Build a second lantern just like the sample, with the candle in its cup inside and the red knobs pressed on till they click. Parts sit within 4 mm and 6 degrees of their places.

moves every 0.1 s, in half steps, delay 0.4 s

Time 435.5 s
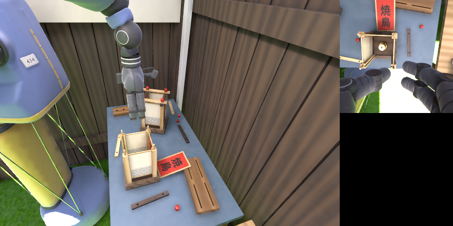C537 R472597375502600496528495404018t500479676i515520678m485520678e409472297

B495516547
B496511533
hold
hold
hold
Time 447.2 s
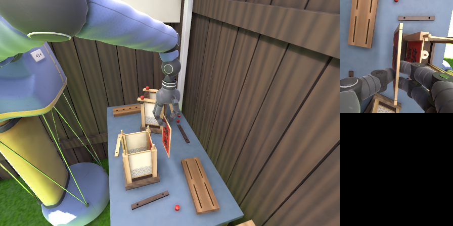C537 R499627403495600492405493468000t500488675i515510676m485509678e451506325

R431414485t500509497i500490496
R419428481e451474461
R409444481e445472460
R399464480e443480457
R395482478e444488454
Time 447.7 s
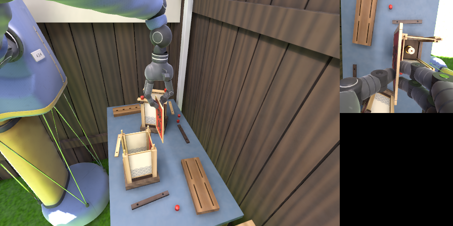C537 R488600400497600492405494468000t500488675i515510676m485509678e438492317

R398502476e441478461
R407520479e442468472
R428536484e462488477
R453542491e488516479
R478538496e504526485
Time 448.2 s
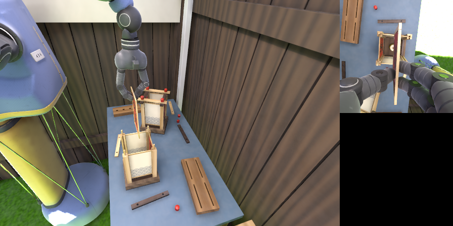C537 R463590394497600492405495468000t500488676i515509677m485510678e423486305

R493528500i500489495m500492497e508522490
R496514501e504514492
hold
hold
hold
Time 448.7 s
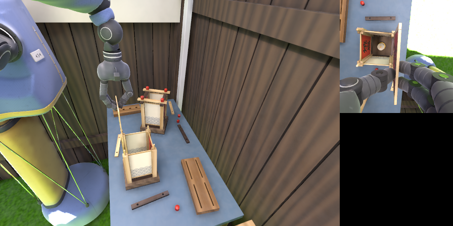C537 R450599390496600492405493468000t500488676i515509677m485510678e415483301

hold
hold
R499498503
hold
R498498504
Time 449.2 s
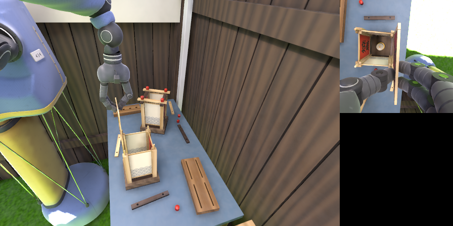C537 R449601390495600492405493468000t500488676i515509677m485510678e416484300

hold
hold
hold
R497498502502502499500
R497498502503504498500
R497498502503504498500
